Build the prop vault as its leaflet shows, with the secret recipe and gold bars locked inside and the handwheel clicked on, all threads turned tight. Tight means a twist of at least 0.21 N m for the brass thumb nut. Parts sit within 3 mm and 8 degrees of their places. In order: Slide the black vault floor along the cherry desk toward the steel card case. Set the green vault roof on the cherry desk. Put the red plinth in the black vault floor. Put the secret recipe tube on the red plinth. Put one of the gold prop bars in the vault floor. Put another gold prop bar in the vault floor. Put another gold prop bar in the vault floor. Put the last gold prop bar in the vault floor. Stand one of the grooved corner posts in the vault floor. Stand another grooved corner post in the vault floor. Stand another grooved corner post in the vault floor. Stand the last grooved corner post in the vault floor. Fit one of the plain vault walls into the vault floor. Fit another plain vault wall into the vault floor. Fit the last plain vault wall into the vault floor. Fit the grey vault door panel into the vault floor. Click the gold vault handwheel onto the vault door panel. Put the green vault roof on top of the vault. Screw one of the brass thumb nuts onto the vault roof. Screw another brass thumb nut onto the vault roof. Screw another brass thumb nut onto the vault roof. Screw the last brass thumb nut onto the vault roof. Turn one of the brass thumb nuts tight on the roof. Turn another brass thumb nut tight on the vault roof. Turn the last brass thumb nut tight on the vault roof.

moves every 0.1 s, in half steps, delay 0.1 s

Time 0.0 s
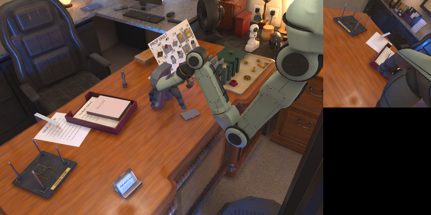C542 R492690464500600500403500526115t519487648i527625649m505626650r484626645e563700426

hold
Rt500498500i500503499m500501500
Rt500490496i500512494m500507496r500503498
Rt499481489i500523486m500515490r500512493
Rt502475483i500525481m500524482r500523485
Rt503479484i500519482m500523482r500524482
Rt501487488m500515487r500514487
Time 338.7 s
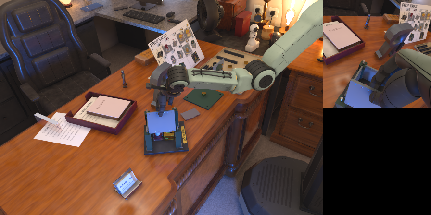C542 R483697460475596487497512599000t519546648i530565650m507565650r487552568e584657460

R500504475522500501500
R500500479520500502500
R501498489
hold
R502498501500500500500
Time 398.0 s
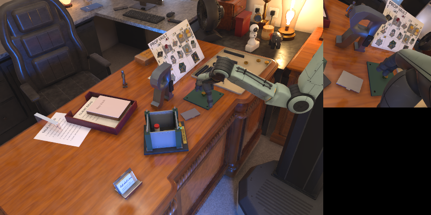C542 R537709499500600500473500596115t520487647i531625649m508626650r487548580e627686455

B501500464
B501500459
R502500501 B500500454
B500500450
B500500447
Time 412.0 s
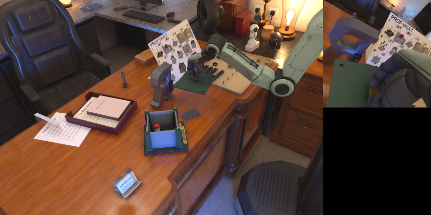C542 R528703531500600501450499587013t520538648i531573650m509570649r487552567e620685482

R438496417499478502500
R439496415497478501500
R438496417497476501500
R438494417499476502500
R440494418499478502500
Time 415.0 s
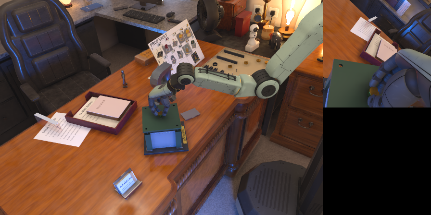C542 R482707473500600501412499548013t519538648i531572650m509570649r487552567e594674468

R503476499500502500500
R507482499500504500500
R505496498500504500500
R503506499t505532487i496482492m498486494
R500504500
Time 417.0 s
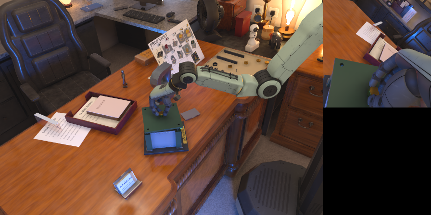C542 R483707473498600502408498540012t520539648i532572649m507568649r487552567e596675469

R502498501
R502488501
R500480500
R500472500500502500500
R501478498500510500500
R501490498500516500500
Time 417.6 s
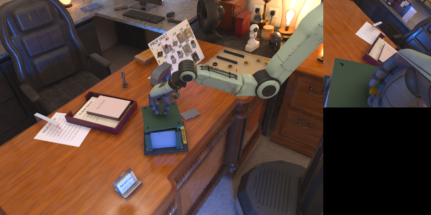C542 R483705473499600502408499540012t520539648i532572649m507569649r487552567e595675469

R499502497
R501508498500504500500
R502504501
R502498501
hold
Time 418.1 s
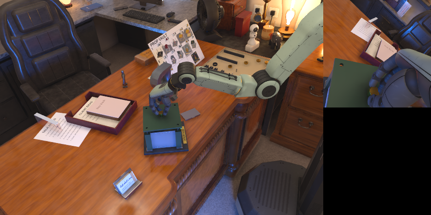C542 R483706472500600502412499547012t519539648i532572649m507569649r487552567e594674468

Ri495480492m500489495
hold
R500498500501500503500
R500502500503502504500
R502504501
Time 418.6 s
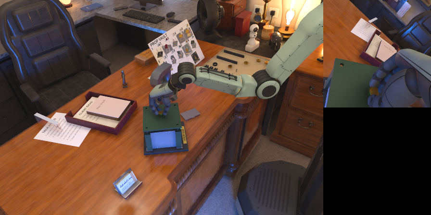C542 R483706472499600502412498547012t519539648i532572649m507569650r487552567e595675468

R502504501
R502506501
R502504501
hold
hold
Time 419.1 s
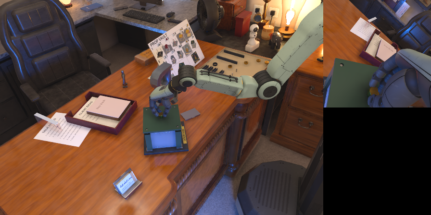C542 R483709472498600503412497548013t519539648i532572649m507569650r487552567e596675468

hold
hold
R498498499
R497502501501498503500
R497502501
R500502500
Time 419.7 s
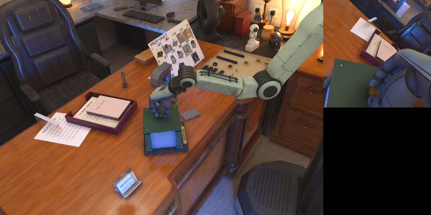C542 R483710472498600503412497547012t519539648i532572649m507569650r487552567e596675468

R501500498
R501500498
R504498497
R505498496
R505498496
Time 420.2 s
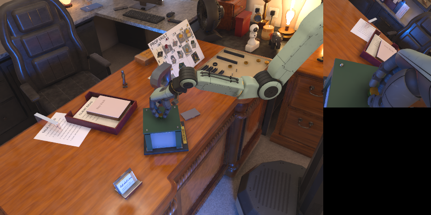C542 R483710472497600503412496547012t519539648i532572649m507569650r487552567e597676468

hold
R501496498i495479491m501489495
R500500500
R500502500
R500504500
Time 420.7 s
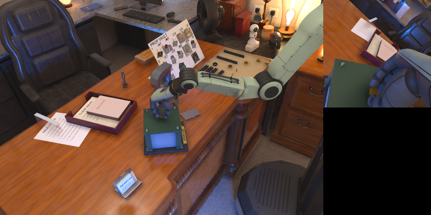C542 R483711472497600503412496547013t519538648i530573650m508569650r487552567e597676468

hold
hold
R501502498t502524492i498484494m500492497
Rt501508498i499494498m500497499
Rt500499500i500501500m500501500
hold
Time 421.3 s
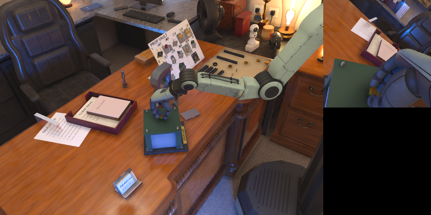C542 R483712472497600503412496547014t520538648i530573650m508569650r487552567e597676468

Rm500501500
R501502498t500500499i500501500m500501500
Rt500498500i500503500m500503500
Rt500494500i500507500m500509499r500498503
Rt500492500i500509500m500514499r500497507
Rt500495500i501506500m500511499r500497508
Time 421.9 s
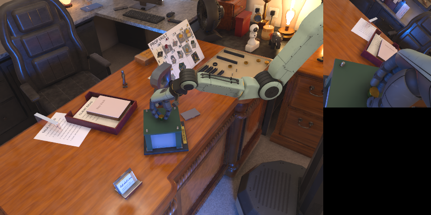C542 R483712472497600503412496547023t520534648i530578650m508575650r487552568e597676468

R501500503t500499500i501501500m500504500r500498508
R501500503
R502498501m500498500r500500503
R500488500m500499500r500500502
R502476501
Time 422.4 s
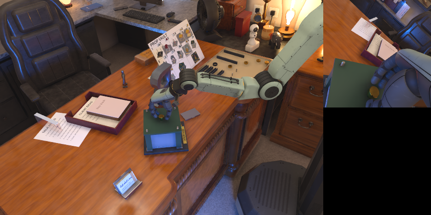C542 R483712472497600503412496547034t520530648i531583650m508584649r487548578e597676468

R503472506
R510476515501502498500
R525482534501504498500
R539484555500508500500
R551486570498510499500
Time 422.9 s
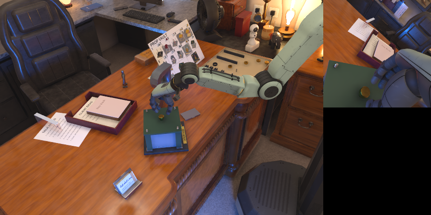C542 R486706476497600504413496548034t520530648i531582650m508583649r487548580e598676469

R559490580498510499500
R562494583500510500500
R561496585501510498500t500499500i500501500
R561496585501512498500
R561498585501512498500
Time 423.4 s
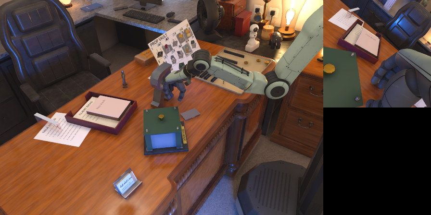C542 R502703497497600503418496557034t520530648i531583650m508583649r487548580e609682476

R561500585499510497500
R561500585499510497500
R561498585501512498500
R562500583501512498500
R562500583501512498500
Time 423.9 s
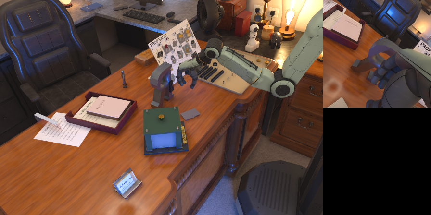C542 R519703520498600502424497565035t519529648i531583650m508583649r487548580e620685481

R561500585501512498500m500501500
R561500585500510500500
R561500585500510500500
R561500585501512498500
R561500585501512498500t500499500i500501500
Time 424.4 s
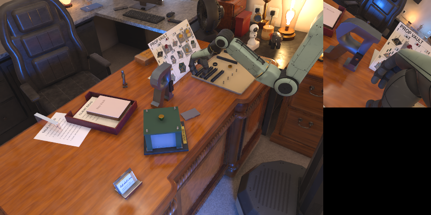C542 R537703544498600501431498572036t519529648i531583650m508584649r487548580e627686485

R562500583501512498500
R560500582501512498500
R561500585501512498500
R561500585500510500500
R561500585500510500500
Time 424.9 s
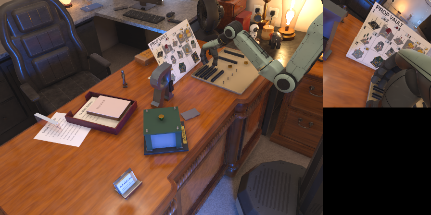C542 R554703567499600501439499579037t519528648i531584650m508584649r487548580e630686491

R561500585501512498500
R561502585501512498500
R562506583501512498500m500501500
R562508583502512501500
R560514582500510500500
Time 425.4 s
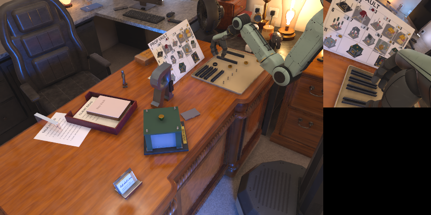C542 R571704590500600500448500585037t519528648i531584650m508584649r487548580e631684500

R559520584501510498500
R558528581501512498500t500499500i500501500
R558536579503512499500
R553546574503510499500
R545562563502508501500
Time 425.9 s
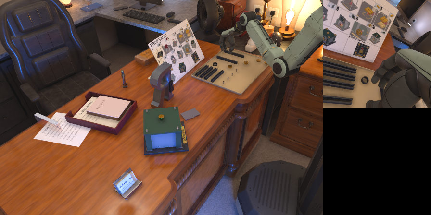C542 R588710612500600500457500590038t519527648i531585650m508585649r487548580e633681511

R538572552502508501500
R527576535
R513570518503502499500
R503552506
R500534500
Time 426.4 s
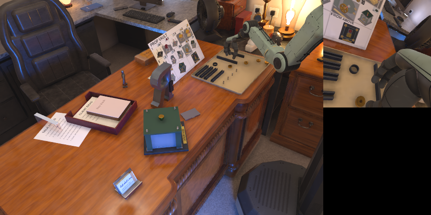C542 R597729625500600499462501592039t519527648i531585650m508585649r487548580e636679516

R499528497
R499526497
R498516499
R498506499
hold
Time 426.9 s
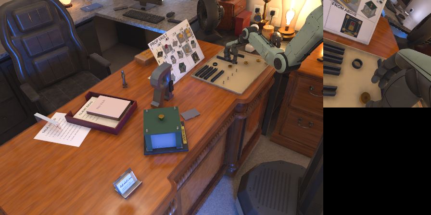C542 R598736625500600500462500592039t519527648i531585650m508585649r487548580e636679516

hold
R498514499
R498528499500502500500
R500538500
R500540500
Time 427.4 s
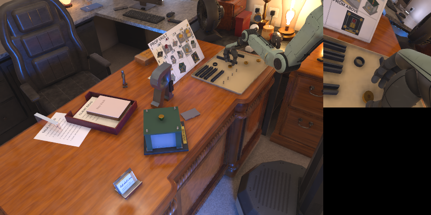C542 R597741625500600500462500593039t519527648i531585650m508585649r487548580e636679515

R500532500
R500522500500500500500
R500510500
hold
R501500498
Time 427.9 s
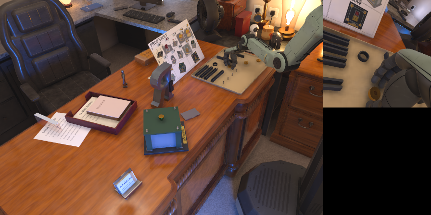C542 R597747625500600500462500593039t519527648i531585650m508585649r487548580e635679516

Rt500503500i500497500m500497500
R500500500t500504500i500495500m500496500
Rm500496500
Rt500504500i500495500m500496500
Ri500495500m500496500
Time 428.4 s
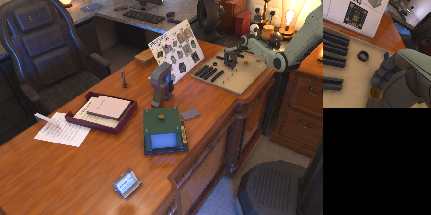C542 R597747625500600500462500593031t519530648i531581650m508581649r487548580e635679516

Rt500504500i500495500m500496500
Rt500504500i500495500m500496500
Rt500504500i500495500m500496500
Rt500505500i500495500m500496500
Rt500499500i499500500m500496500
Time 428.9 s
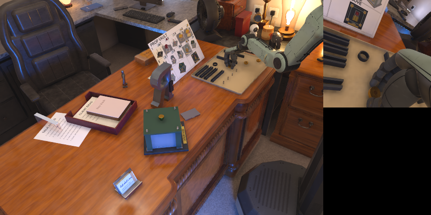C542 R597747625500600500462500593021t519534649i531574650m508575650r487548580e635679516

Rm500496500
Rt500504499i499497499m500499500
Rt501510498i500494499m500499499r500500498
Rt501511498m500499499r500500496
Rt501511498i499494499m500497499
